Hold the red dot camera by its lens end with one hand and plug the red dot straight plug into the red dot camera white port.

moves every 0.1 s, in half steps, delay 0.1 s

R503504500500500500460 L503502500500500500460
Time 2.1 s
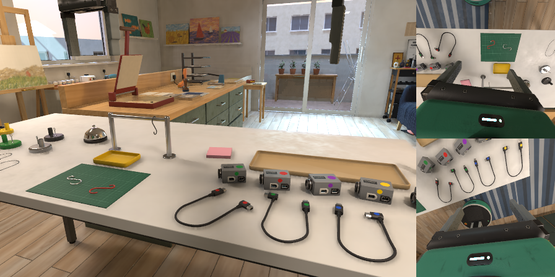C517 R554504344500600500587500450110e565463252 L438499394500600500413500550110e352457379

R498508504500500500460 L510504502500496500500
R491512511502502499460 L520508502497492500500
R478522521505504496460 L537516503493484498500
R465532530506506495468 L552524506489474496500
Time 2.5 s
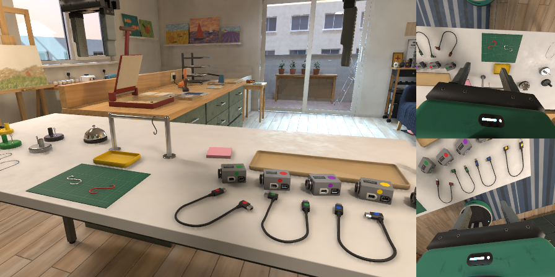C517 R552505345501600501586500449060e565463252 L440500394500600498411501546070e353457379

R452540536508508494500 L565528508486468496500
R447542540508508494500 L570528509486464496500
R444544539508508494500 L573530506488464495500
R444544539508510494500e479490544 L575530505486464493500
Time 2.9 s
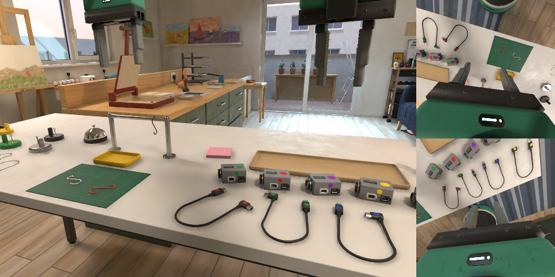C517 R542513352506600505583498445038e564464257 L453505396505599489403507524070e363460381

R446544538510510494500e478490545 L575530505486464493500
R447542540510508494500e475490548 L575528508485462494500
R447544540509508492500 L575528508486462496500
R446542541509508492500 L575530508486464496500e530512498
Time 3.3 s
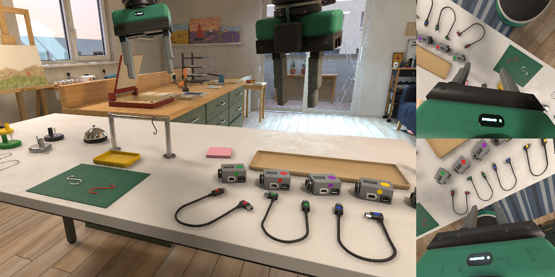C517 R530521359512599511579497439038e560464265 L468510397512597481401512496070e375464381

R446542538508508494500 L573530509486464493500
R446542538508510494500 L573528509486464493500
R444544539509510492500 L576530509488464495500
R447542540510508494500 L576528509488464495500
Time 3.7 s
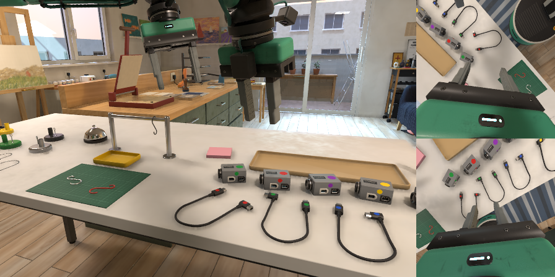C517 R518530367518597515575496434038e555466276 L483516398522595476406514469070e386469380

R447542537509508495500 L576530509486462493500
R446542538508508494500 L576528509486462493500
R444542539509508492500 L573528509488464495500
R446542538509508492500 L574528510488464495500
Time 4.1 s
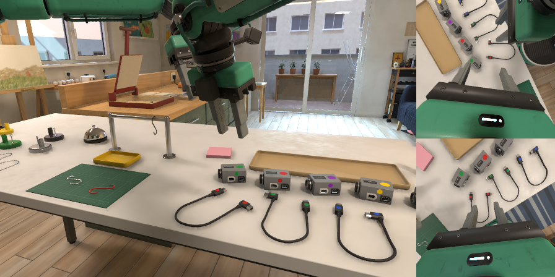C517 R506538375524595520570497429038e547468287 L498521400532591473418512444070e398474378

R450542537509508492500 L574530510488464495500
R452544536509510492500 L576528512486464493500
R463552531509510492500e442510552 L573534512486464493500
R481560527509510492500 L569544510488464495500
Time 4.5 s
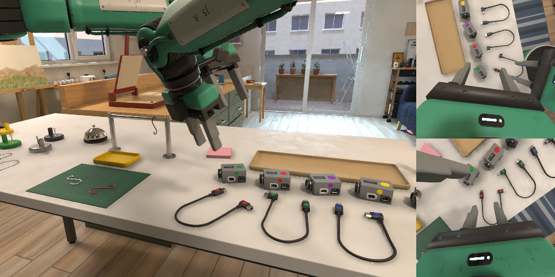C517 R495547382531592524565498424038e537472298 L513527402542587474436508424070e409480374

R498568520509510492500 L559562505488464495500
R510570515510510494500 L547578500488466495500
R515560511510508494500 L533578498489472496500
R511544507506506495500 L521560500493482498500
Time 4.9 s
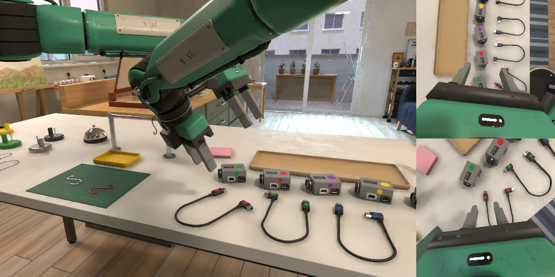C517 R494560386538588528559500420038e531478304 L523540402551583477457502410070e417489370

R508526504 L514534501496490498500
R504512502502502499500 L507516502
R504504502502500499500
hold
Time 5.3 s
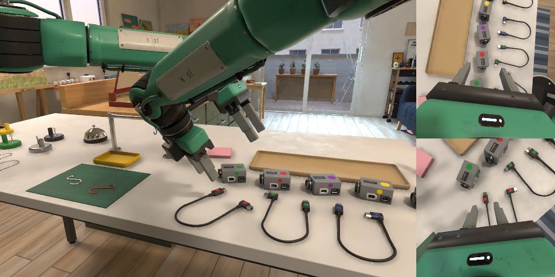C517 R495564387541587529557500418038e530481305 L525545402553582479463500407070e417493370

hold
L505504503
R503504500
R504506502 L508506504
L510508505
R504506502
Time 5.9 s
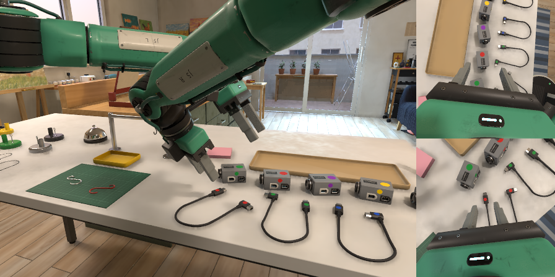C517 R496564387541586529558500418038e530481305 L525545402553582479463500407070e417493370

hold
R503504500
hold
R503508500
R505516503
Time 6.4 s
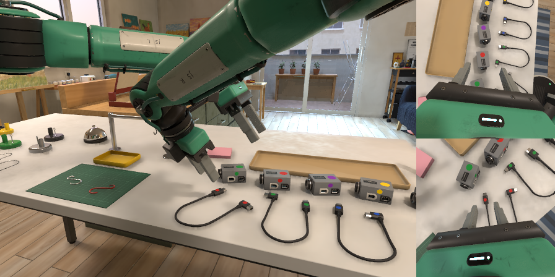C517 R496564387541586529558500418038e530481305 L525546402553582479463500407070e418494369

R507530505500502500500
R511544507 L505504503
R512548508498504501500
R512544508
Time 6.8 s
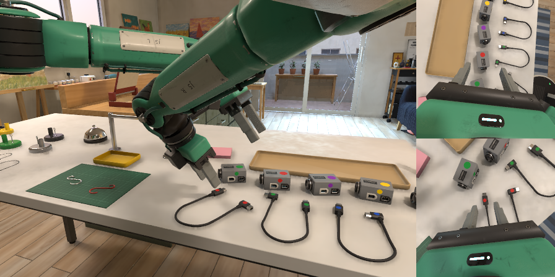C517 R497570388541586528557500418038e529485306 L525546402553582479463500407070e418494369

R511534507
R510524505
R505514503
hold
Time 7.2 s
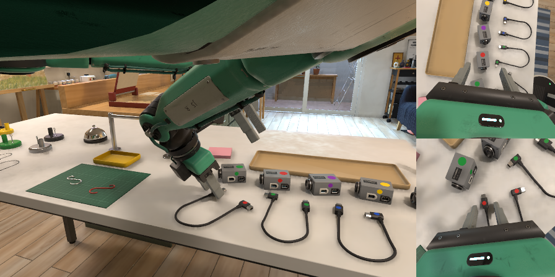C517 R499576389541587527556500417038e528489307 L525546402553582479463500407070e418494369

R503504500
hold
hold
R504504502501498502488
R504504502503498500500
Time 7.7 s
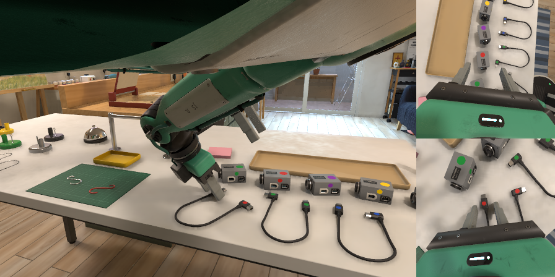C517 R499577389541587528556500417038e528490307 L525546402553582479463500407070e418494369

R504504502
hold
hold
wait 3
R501504502500500500474
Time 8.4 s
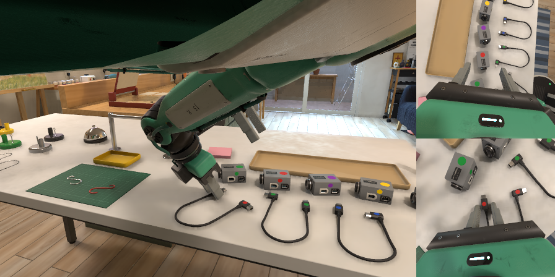C517 R499577389541586529557501418026e529490306 L525546402553582479463500407070e418494369

hold
hold
hold
R503500500
R503492500498498501500
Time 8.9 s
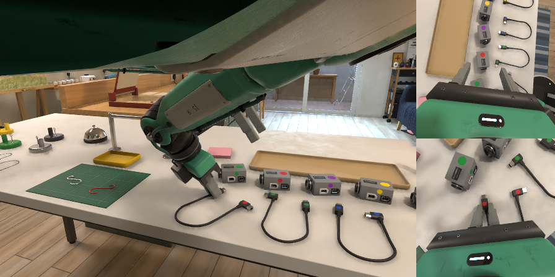C517 R499577389541586529557501418014e528490307 L525546402553582479463500407070e418494369

R507478499497496503500
R513462497492490506500
R520450493489484512500
R526440491487476516500
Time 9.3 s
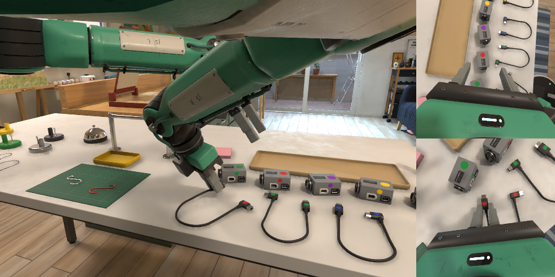C517 R500572389539588528559500420014e531487305 L525546402553582479463500407070e418494369

R531440490484472519500
R531442490483472517500
R535454489486472514500
R542468488492468509500
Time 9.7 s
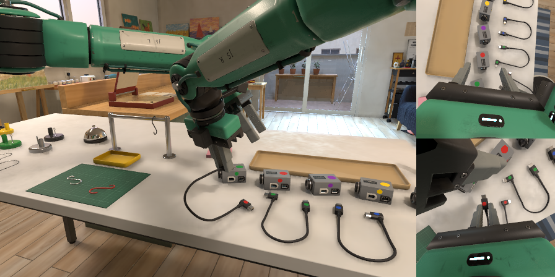C517 R505559387523594524573500432014e540480297 L525546402553582479463500407070e418494369

R551484486498466504500 L505508503500498500500
R554500483504464499500 L508516501500494500500
R557508483507464496500 L510532499500488500500e471494519
R560512484507464496500 L512552498501482502500
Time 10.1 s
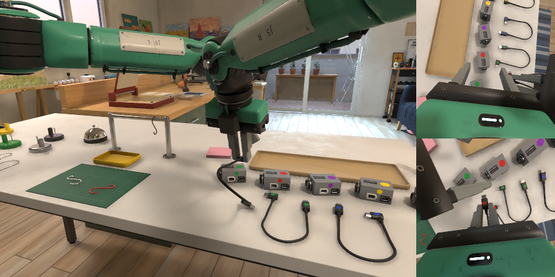C517 R515554384514595527587501451014e549480288 L526547402554582480465500406070e418494370

R558512485507464496500e530496459 L513568500501476502500
R555512485509464495500 L514576498500474500500
R549518487512470495500 L516572497500476500500
R539532490517476496500 L516564497500482500500
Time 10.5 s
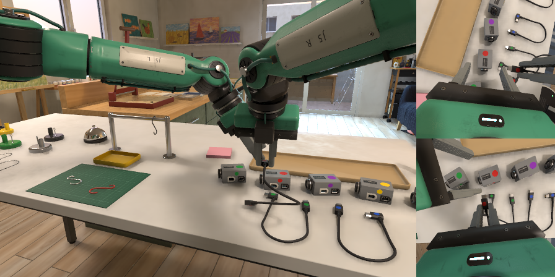C517 R526555380508593535597501476014e557481278 L528559401556582489480500402070e417497370

R526542499520484496500 L517550499500490500500
R514548507519492497500 L517542501
R506540510513498500500 L515532503
R503528510 L511522504
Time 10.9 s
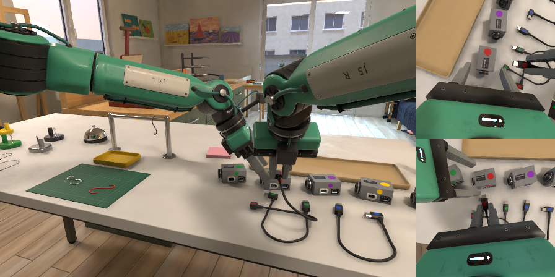C517 R532563380506588548599500488014e561487271 L530569400556582493488500401070e420503368

R504514507 L510514502
hold
hold
hold
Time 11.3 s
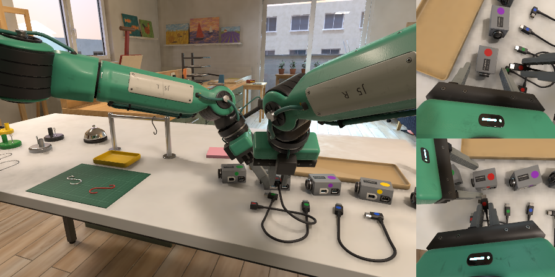C517 R532566381506586550599500488014e561489271 L531572400557582493488500401070e422505366

R503504503500500500500 L504504505500500500460
L504504505500500500460
L504506502500500500460
R503504500 L504506502500500500460
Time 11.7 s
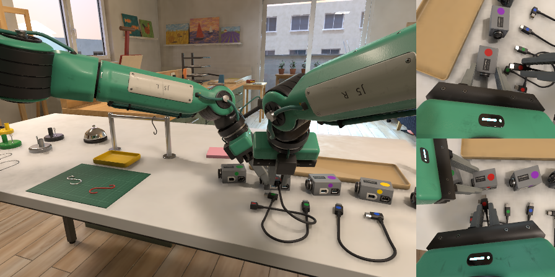C517 R532566381506586550599500488014e561489271 L531572400557582494488500401045e421505366

L504506502500500500490
L505506503500500500490
R503506503 L505504503501500502490
R504508505 L505502506
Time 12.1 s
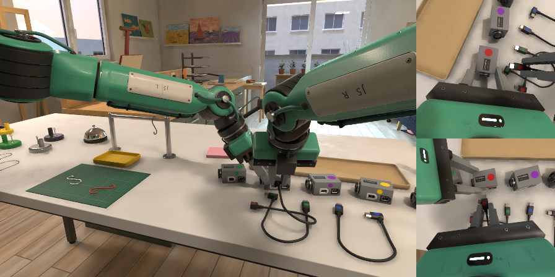C517 R532566381506586550599500488014e561489271 L531572400557582494488500401045e421505366

R503510510 L505496506500500500500
R503514513 L506490508
R503516516 L506486510
R504516517 L506486510
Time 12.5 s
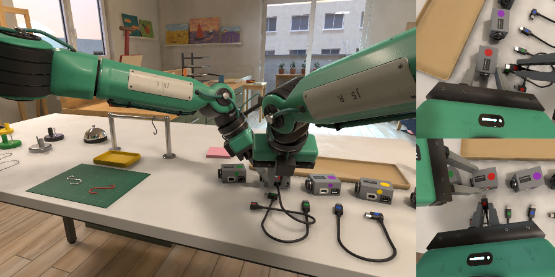C517 R532568383506586550599500488014e560490273 L531570401557582494489500401045e421504366

R504514515 L505488509
R502512512 L505492506
R504510507 L505498506
hold
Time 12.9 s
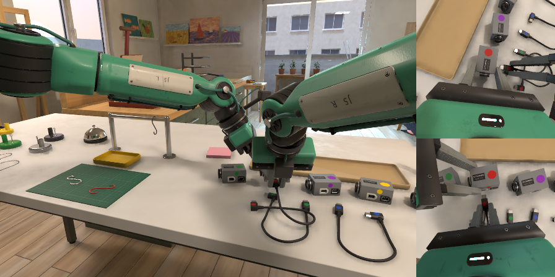C517 R532570386506586550599500488014e559492275 L531567402557582494488500401045e422502366

hold
hold
R504506505504500499500
R508508509509500498500
R506508510
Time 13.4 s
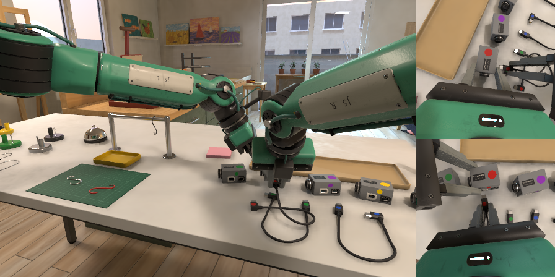C517 R532570386506586551599500488014e559492275 L531567402557582494488500401045e422502366

R506504510
R503502510
R503502510
R502502509
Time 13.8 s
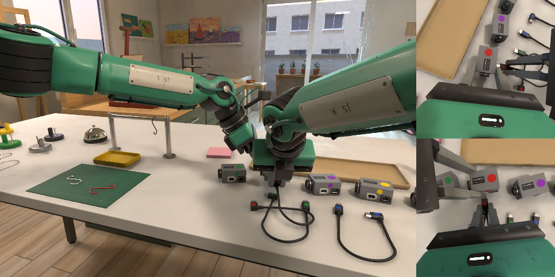C517 R533571388507584554599500488014e558493276 L531567402557582494488500401045e422502366

R502502509
R503502513503498500500
R503500516
hold
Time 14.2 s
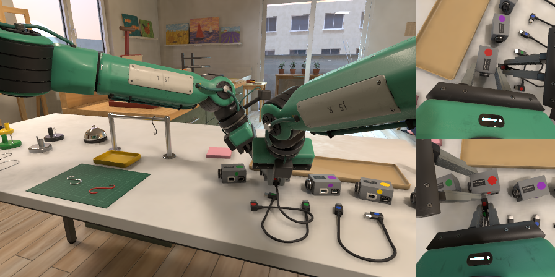C517 R533570389506584554599500489014e558493277 L531567403557582494489501401045e422502366

hold
hold
R503500513504498499500
R504500520
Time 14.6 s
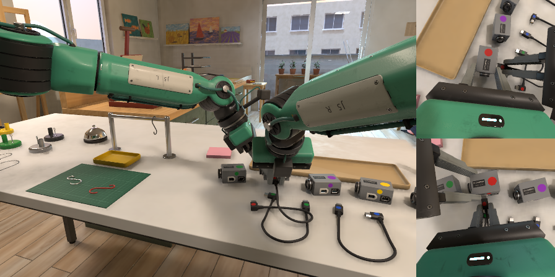C517 R533570390506584554599500489014e557493277 L531567403557582495489501401045e422502366

R504500523506498500500
R504498523
R504498520507498499500 L507506486
hold
